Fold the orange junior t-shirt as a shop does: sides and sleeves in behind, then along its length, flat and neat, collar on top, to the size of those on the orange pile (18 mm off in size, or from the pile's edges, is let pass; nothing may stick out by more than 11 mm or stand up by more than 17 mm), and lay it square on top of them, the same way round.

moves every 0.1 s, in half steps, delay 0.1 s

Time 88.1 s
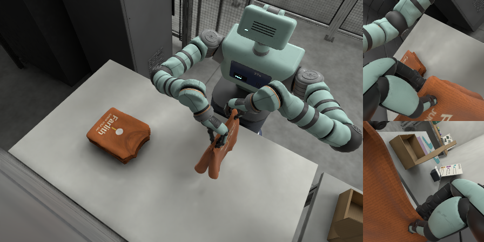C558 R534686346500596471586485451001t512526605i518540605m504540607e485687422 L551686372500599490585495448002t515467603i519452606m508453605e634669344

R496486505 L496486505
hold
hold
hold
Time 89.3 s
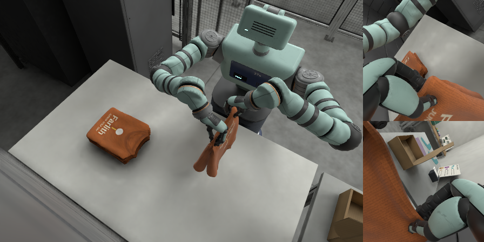C558 R534684346501595470586484451001t512526605i518540605m504540607e485686422 L551684373500599490585495448002t515467603i519452606m508453605e633668344

hold
B500495500
B500485500
B500474500
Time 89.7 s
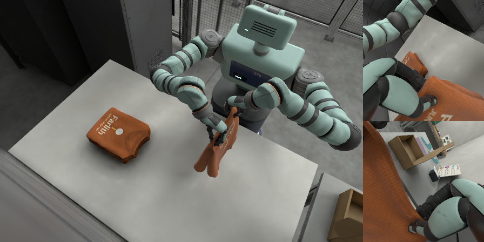C558 R533684347500595470586485451002t512526605i518540605m504540607e482686424 L550684374499599490585496448002t515467603i519452606m508453605e630668346

L488496511499498498500 B500463500
L491496510 B500453500
B500445500
B500440500
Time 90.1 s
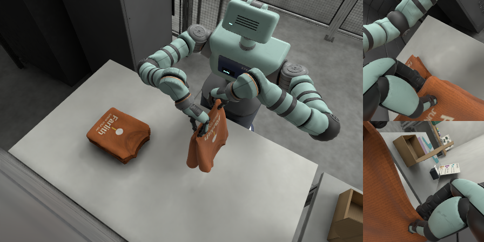C558 R517684357501595470586484451001t512526605i518540605m504540607e471686431 L534684383500599489585494448002t515467603i519452606m508453605e618667353

B500437500
B500436500
B500438500
R501496502498500499500 B500443500
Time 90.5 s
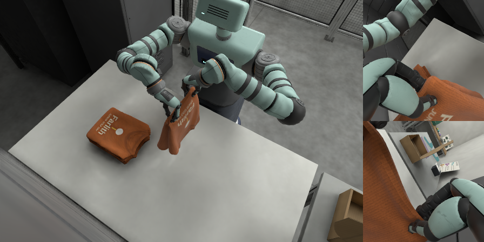C558 R494684371501595470586484451001t512526605i518540605m504540607e448686445 L511684398500599489585494448002t515467603i519452606m508453605e596667368

B500449500
B500458500
R507498498 B500469500
B500480500
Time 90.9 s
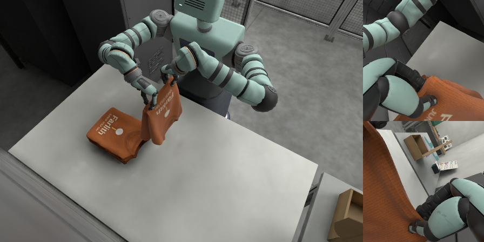C558 R475684383501595469586483452001t512526605i518540605m504540607e429686457 L492684409501599489585494448002t515467603i519452606m508453605e577667379

hold
hold
hold
hold
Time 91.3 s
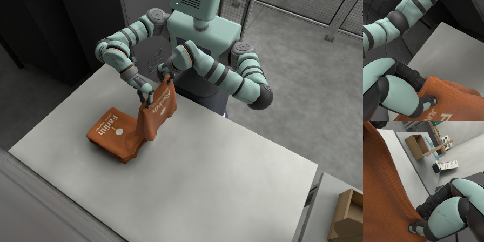C558 R474684384501595469586484452001t512526605i518540605m504540607e424686460 L491684410500599490586495448002t515467603i519452606m508453605e573667382

hold
hold
hold
hold
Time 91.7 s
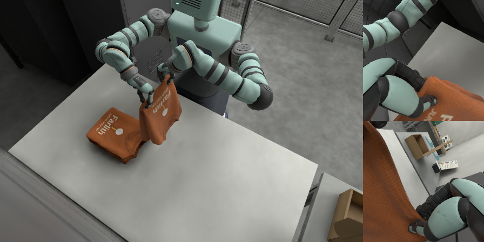C558 R473684384501595469586483452001t512526605i518540605m504540607e424686460 L490684411500599489585494448002t515467603i519452606m508453605e572667382

hold
hold
hold
hold
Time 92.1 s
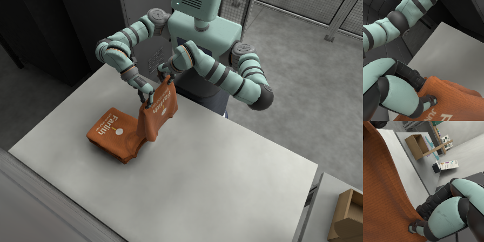C558 R473684384501595469586484452001t512526605i518540605m504540607e424686460 L490684410500599489586494448002t515467603i519452606m508453605e573667382

hold
hold
hold
hold
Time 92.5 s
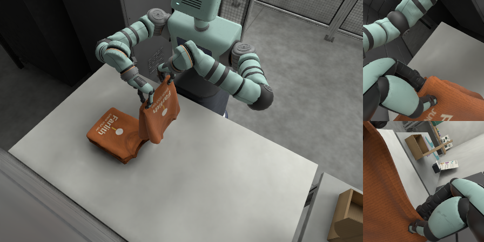C558 R473684384501595469586484452001t512526605i518540605m504540607e424686460 L490684410500599489586494448002t515467603i519452606m508453605e573667382

hold
hold
hold
hold
